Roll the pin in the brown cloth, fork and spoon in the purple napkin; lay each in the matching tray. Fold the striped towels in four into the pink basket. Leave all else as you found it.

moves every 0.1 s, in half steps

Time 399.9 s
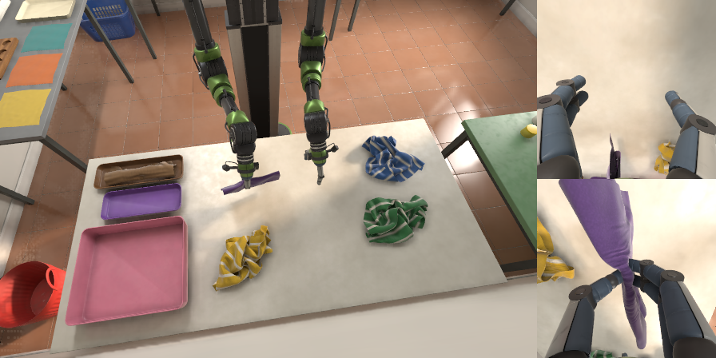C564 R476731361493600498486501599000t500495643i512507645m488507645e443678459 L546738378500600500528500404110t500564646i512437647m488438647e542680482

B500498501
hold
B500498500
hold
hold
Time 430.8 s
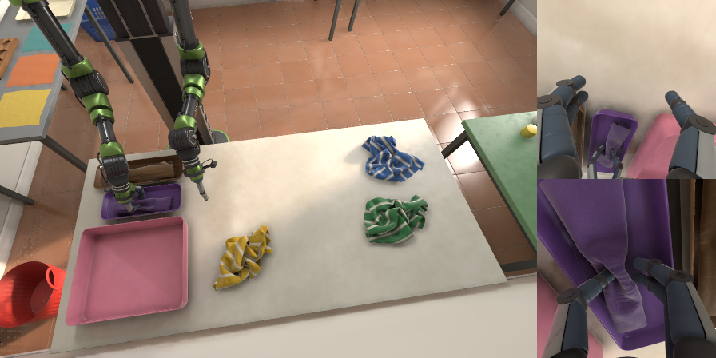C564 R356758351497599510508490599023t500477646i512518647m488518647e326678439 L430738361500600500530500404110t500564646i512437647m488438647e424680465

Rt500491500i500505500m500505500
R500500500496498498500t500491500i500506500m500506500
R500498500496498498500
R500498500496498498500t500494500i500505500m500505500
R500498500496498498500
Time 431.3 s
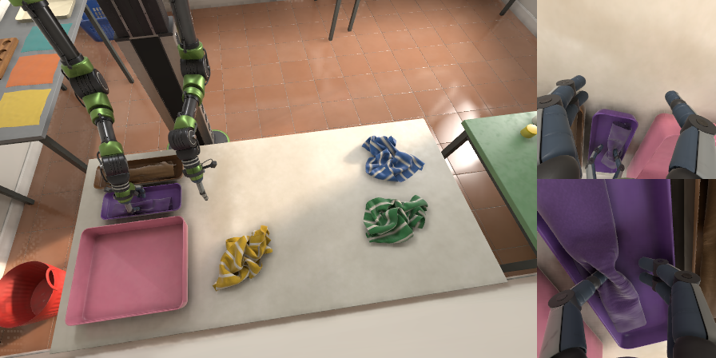C564 R356758350498600507506493600042t500466646i512526647m488526647e325678440 L430738361500600500530500404110t500564646i512437647m488438647e424680465

R500496500496498498500t500495500i500505500m500505500
R500496500496498498500t500497500
R500494502498498498500t500496500i500505500m500505500
R500492502498498498500
R500490502498498498500t500496500i500504500m500504500
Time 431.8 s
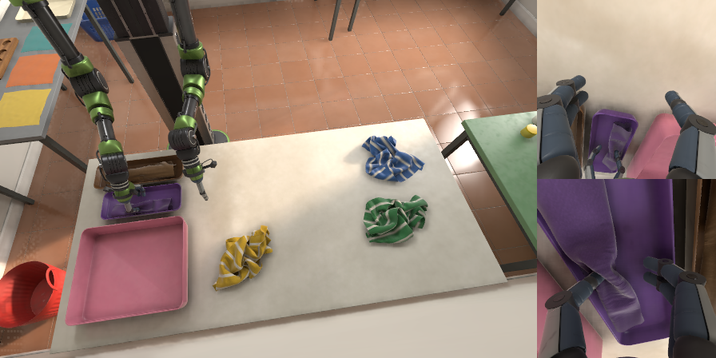C564 R356757350499600505504495600052t500463645i512531647m488531647e325679442 L430738361500600500530500404110t500564646i512437647m488438647e424680465

R498486502496496498500i500503500m500503500
R500482500496496498500t500497500i500504500m500504500
R502472500494496498500t500499500
R504464502494496498500t500501500i500503500m500503500
R506458504496496498500t500502500
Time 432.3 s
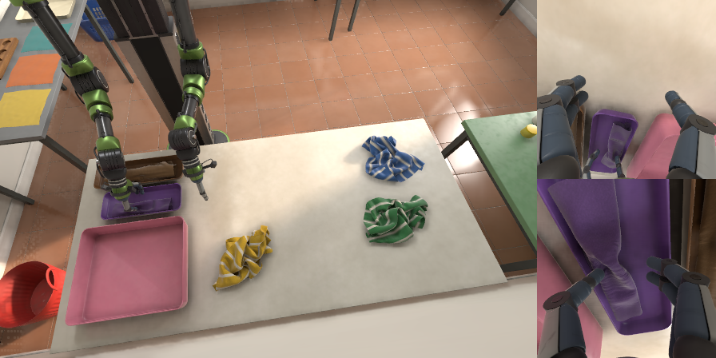C564 R357752350500600501502499600058t500460645i512536647m488536647e324679445 L430738361500600500530500404110t500564646i512437647m488438647e424680465

R508458503498494500500i500502500m500502500
R510458501
R512462503500494500500t500499500
R514464503t500499500i500501500m500501500
R516464505500496500500
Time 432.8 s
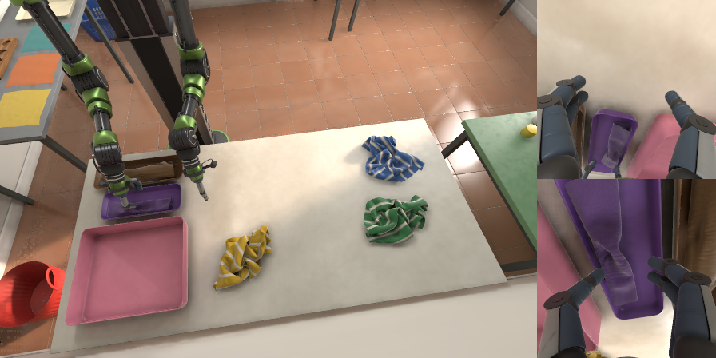C564 R359744350500600501498499600059t500461645i512537647m488537647e323680446 L430738361500600500530500404110t500564646i512437647m488438647e424680465

R517464507500496500500
R519466507500496500500i500501500m500501500
R517474507
R512480505500498500500
hold
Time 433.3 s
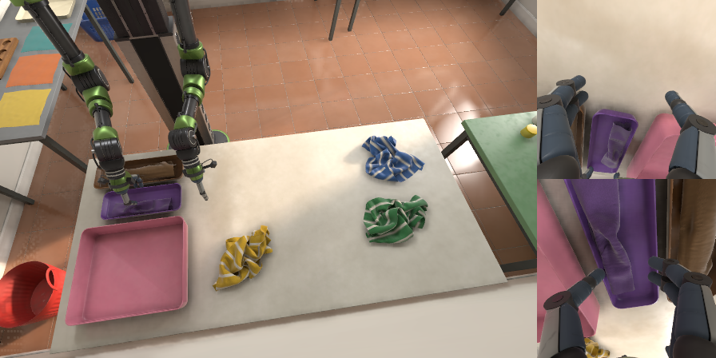C564 R363738351500600501496499600060t500461645i512538647m488538647e324680446 L430738361500600500530500404110t500564646i512437647m488438647e424680465

hold
R500498502
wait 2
Rt500504501i500499501m500499501
Rt500523504i500495504m500495504
Rt500545502i500483508m500483508
Rt500562492i500476508m500476508
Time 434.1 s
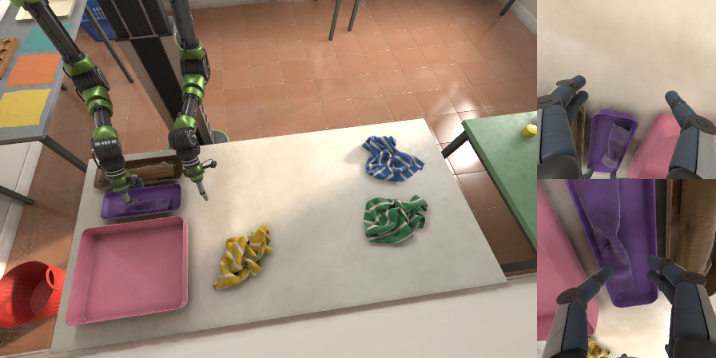C564 R363738351500600501496499600038t500479650i512534651m488534651e324680446 L430738361500600500530500404110t500564646i512437647m488438647e424680465

Rt500560481i500475505m500475505
Rt500541481
hold
Rt500519487i500488498m500488498
Rt500516489
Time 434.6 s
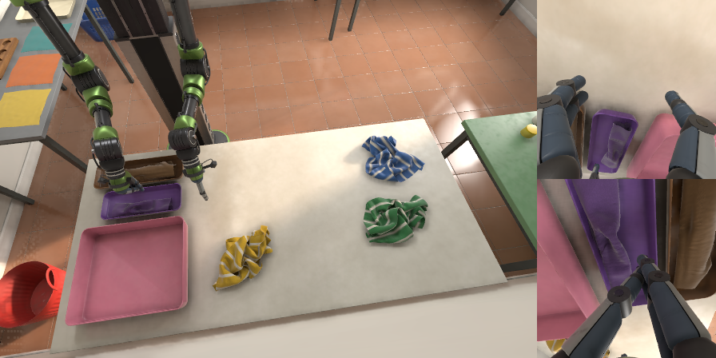C564 R363738351500600501496499600000t500522643i512523658m488523658e324680446 L430738361500600500530500404110t500564646i512437647m488438647e424680465

R502498504500502498500t500515489i500488499m500488499
R507498510500506494500t500515488
R515496517499514488500t500514488
R522496524499524482500t500516486
R528494532498532476500t500518485i500489499m500489499
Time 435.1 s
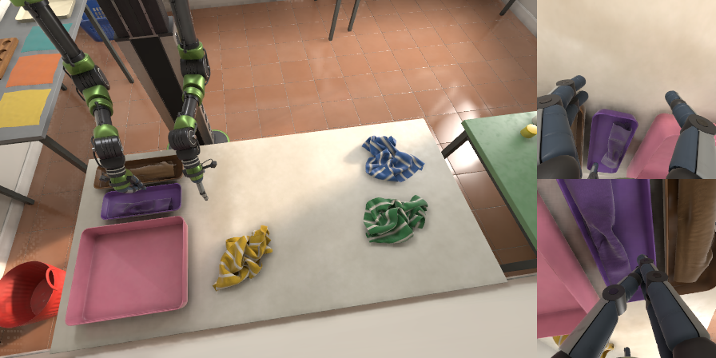C564 R365738353506600500503500600000t500520643i512523658m488523658e323680448 L430738361500600500530500404110t500564646i512437647m488438647e424680465

R533494534500536474500t500518485
R533494534500536472500t500517486i500489499m500489499
R530494532500538472500t500519484
R530492530500538470500t500519483
R528490528500538470500t500516486
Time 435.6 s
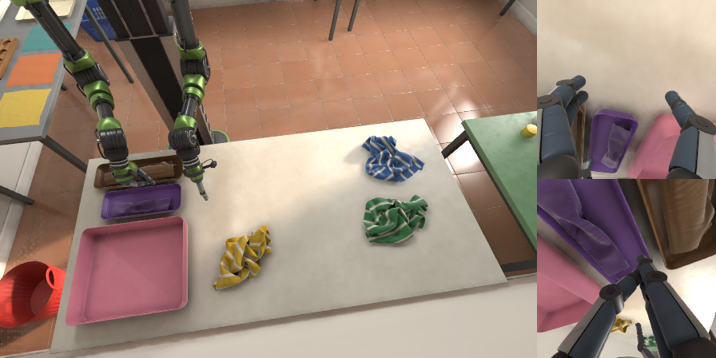C564 R372736359525597495529497596000t500520643i512523658m488523658e321681454 L430738361500600500530500404110t500564646i512437647m488438647e424680465

R528490526498536470500t500517485i500490499m500490499
R526492526498536470500t500516485
R524492524498536470500
R522492522498536470500
R520492521498534470500
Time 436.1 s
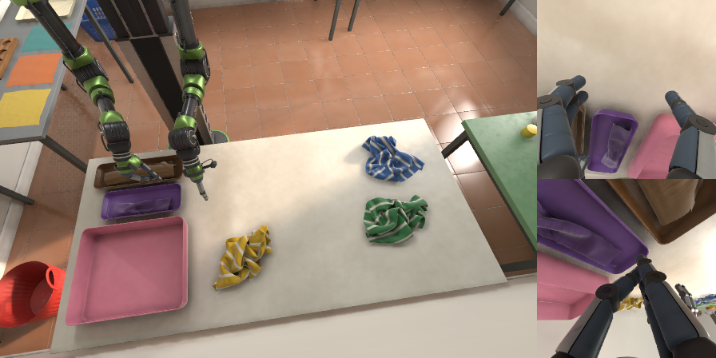C564 R378735364543589485552489585000t500518642i512522658m488522658e317682461 L430738361500600500530500404110t500564646i512437647m488438647e424680465

R517494519498534470500t500517485
R515494519498534470500i500492499m500492499
R513496519498534470500t500517484
R511496517496534470500t500517484
R505496516496532470500t500517484i500493499m500493499
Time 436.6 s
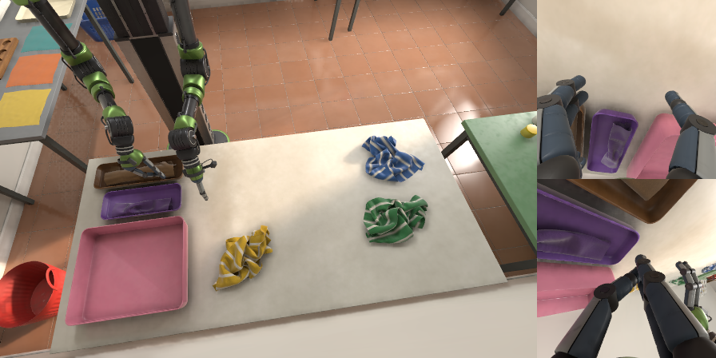C564 R382733367556578471568478570000t500517642i512521658m488521658e313682467 L430738361500600500530500404110t500564646i512437647m488438647e424680465

R503496516498532470500
R499496516498532470500
R499496514498530468500t500518484
R499498514498530468500
R499498514496530470500
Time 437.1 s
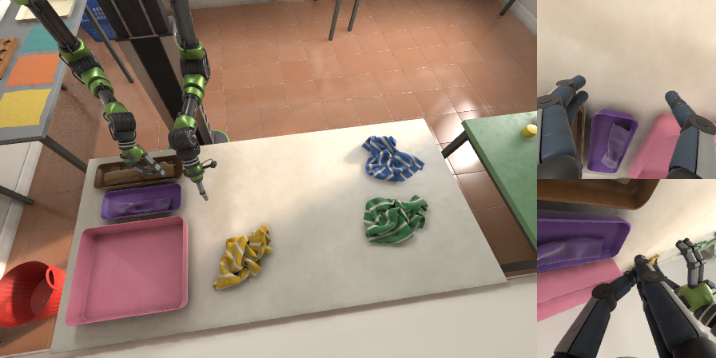C564 R382732370563563455576463554000t500516642i512520657m488520657e309681473 L430738361500600500530500404110t500564646i512437647m488438647e424680465

R497498514498530472500
R495498514498530472500
R491498515498528472500
R489500515496528472500
R485500515496528472500
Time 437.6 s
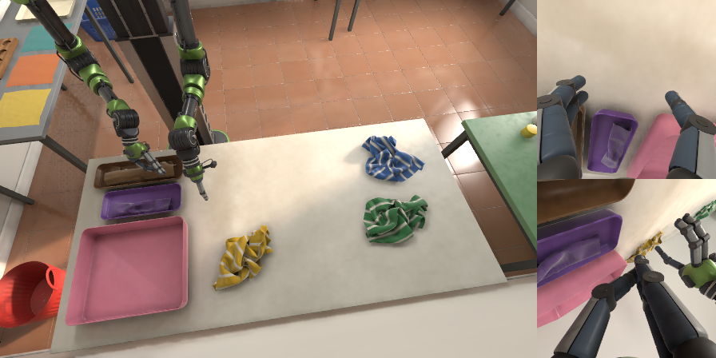C564 R381732372563549440576448538000t500516642i512520657m488520657e304680477 L430738361500600500530500404110t500564646i512437647m488438647e424680465

R483500515498526470500
R483500515498524470500
R481500513498524470500
R479502516498524470500
R477500516498524470500
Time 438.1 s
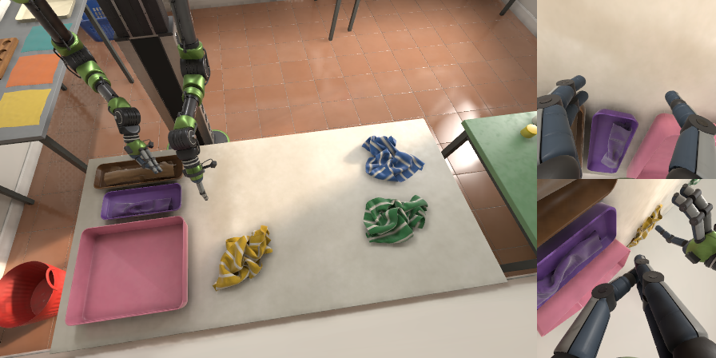C564 R378732374560535428569432525000t500516642i512520657m488520657e300679481 L430738361500600500530500404110t500564646i512437647m488438647e424680465

R477502516500524472500
R477500516500524472500
R475500516498524474500
R473500516498522474500
R473500516500522474500
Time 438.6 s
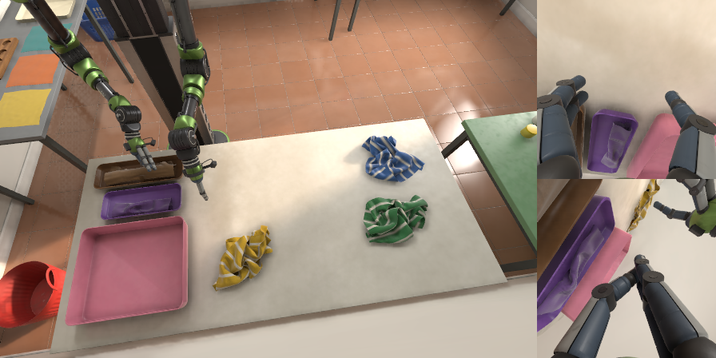C564 R372732377552522418558420515000t500516642i512520657m488520657e295677483 L430738361500600500530500404110t500564646i512437647m488438647e424680465

R473502516500520474500
R471504516500520474500
R471506516498520474500
R471506518500522474500
R471506518500520474500
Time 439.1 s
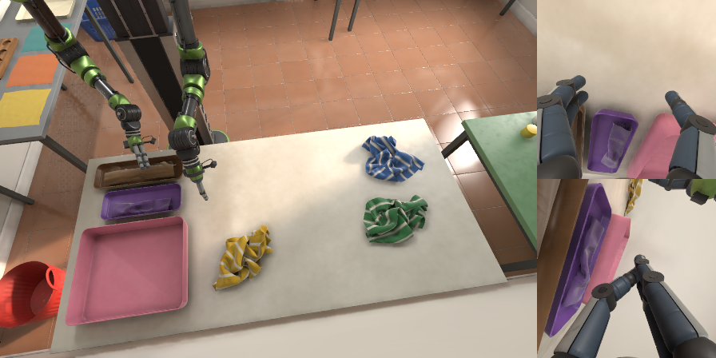C564 R366733380543513410543410507000t500516642i512520657m488520657e292676486 L430738361500600500530500404110t500564646i512437647m488438647e424680465

R469506518500520474500
R469506518500518474500
R469508518502518476500
R469508518502518476500
R469508518502518476500
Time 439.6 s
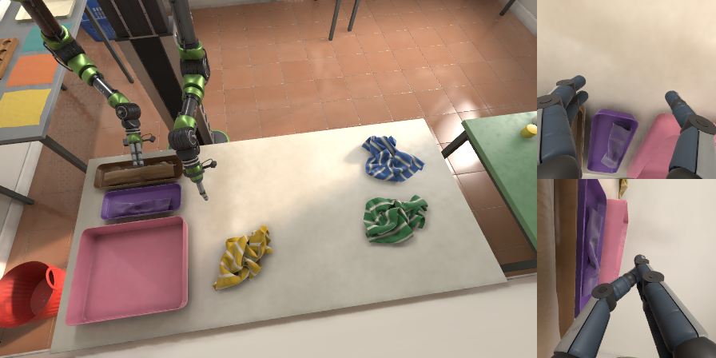C564 R359734383532507405526403501000t500516642i512520657m488520657e288674487 L430738361500600500530500404110t500564646i512437647m488438647e424680464

R467508518502518476500
R467510518502518476500
R467510518502518476500
R469510518500516476500
R473508516501514480500
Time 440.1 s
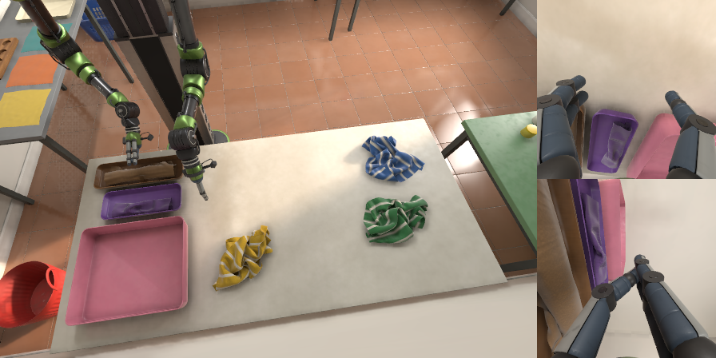C564 R352736387520504402508400498000t500516642i512520657m488520657e285673488 L430738361500600500530500404110t500564646i512437647m488438647e424680464

R477508514501512484500
R485504511501508490500
R492502507
hold
hold
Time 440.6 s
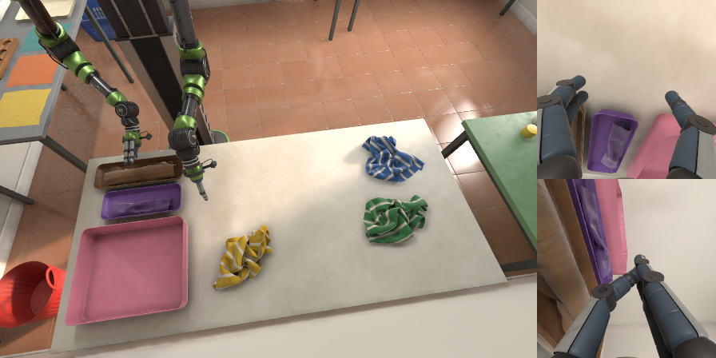C564 R349737389515503401500400497000t500516642i512520657m488520657e284672489 L430738361500600500530500404110t500564646i512437647m488438647e424680464

hold
hold
hold
R502498502
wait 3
R500486500498500500500
R500472496496502500500
R502464494494502498500
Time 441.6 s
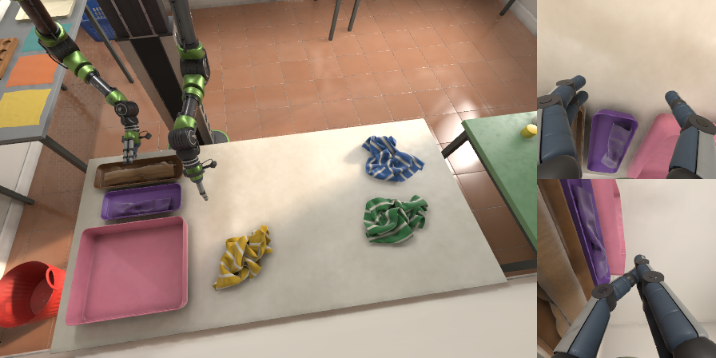C564 R349735388514502401501400498000t500516642i512520657m488520657e283672489 L430738361500600500530500404110t500564646i512437647m488438647e424680464

R502462494494502498500
R502472496
hold
hold
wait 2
Rt500513488i500499500m500499500
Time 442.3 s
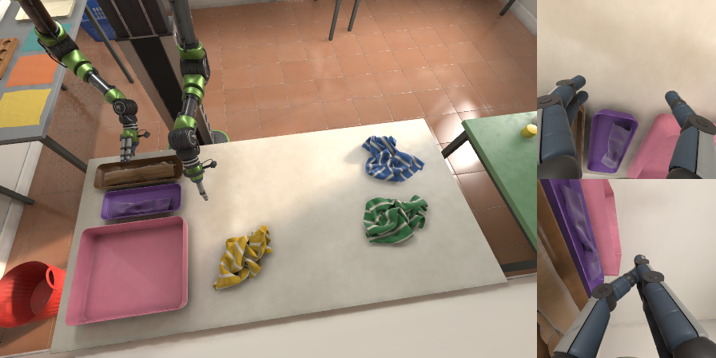C564 R349730387514500401500400500000t500516642i512520657m488520657e283672490 L430738361500600500530500404110t500564646i512437647m488438647e424680464

Rt500494499i500517500m500517500
Rt500463508i500533498m500533498
Rt500431508i500548492m500548492
Rt500419502i500545490m500545490
Rt500443496
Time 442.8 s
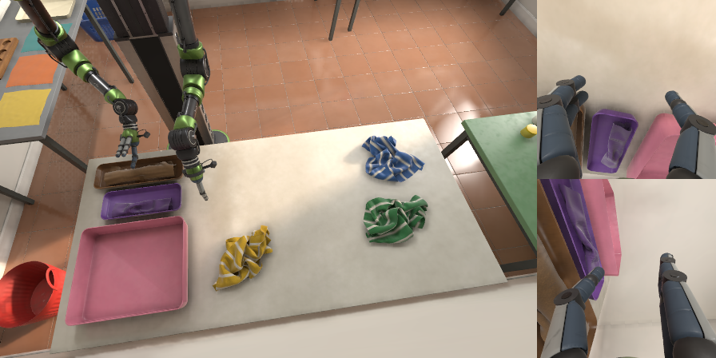C564 R349730387514500401500400500096t500447650i512561653m488561653e283672490 L430738361500600500530500404110t500564646i512437647m488438647e424680464

Rt500466493
Rt500484495i500513494m500513494
Rt500492498i500511495m500511495
Rt500498500i500506497m500506497
hold
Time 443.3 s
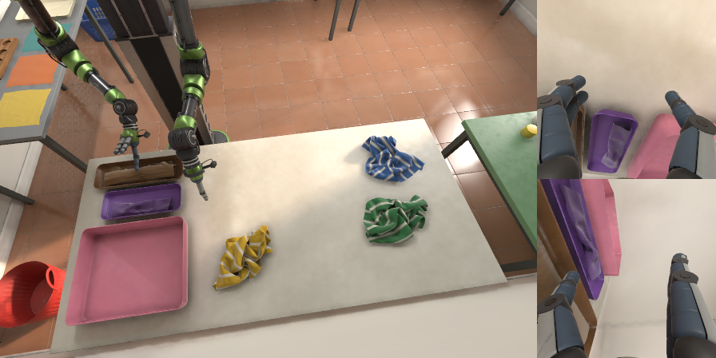C564 R349730387514500401500400500126t500424644i512571650m488571650e283672490 L430738361500600500530500404110t500564646i512437647m488438647e424680464

R500500500t500505501i500502498m500502498
Rt500509503i500500499m500500499
R500500500t500505501i500500497m500500497
R500502500500498500500i500501496m500501496
R500502498t500502499
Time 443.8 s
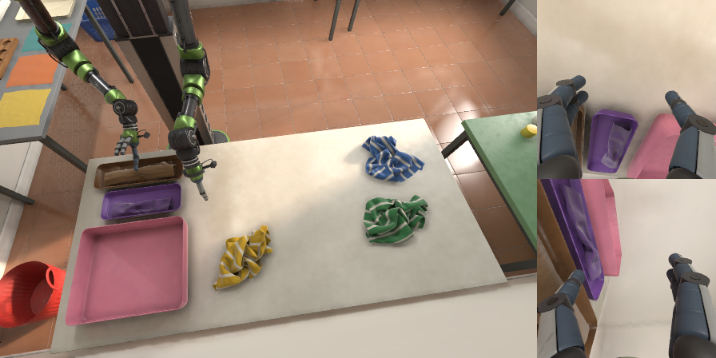C564 R349731387514500401500400500118t500431646i512566649m488566649e283672490 L430738361500600500530500404110t500564646i512437647m488438647e424680464

R500504498
R502504500t500505500i500500498m500500498
R502506500i500497499m500497499
R500508500t500505500
R500512500i500496500m500496500
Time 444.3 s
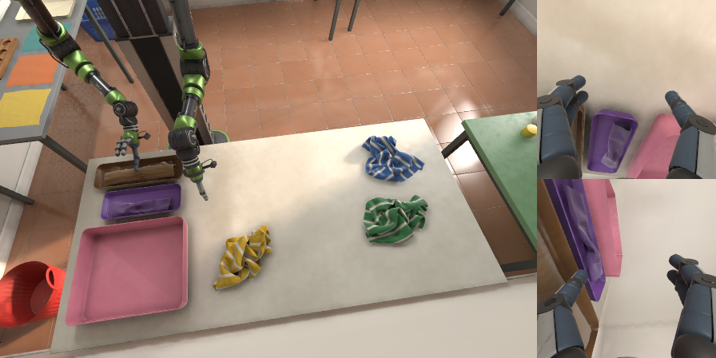C564 R350732386515500401500400500111t500437645i512565647m488565647e284672490 L430738361500600500530500404110t500564646i512437647m488438647e424680464

R500514502t500503500i500495500m500495500
R500512502i500495500m500495500
R500508502t500504501i500498501m500498501
Rt500509501i500495501m500495501
Rt500501500i500499500m500499500
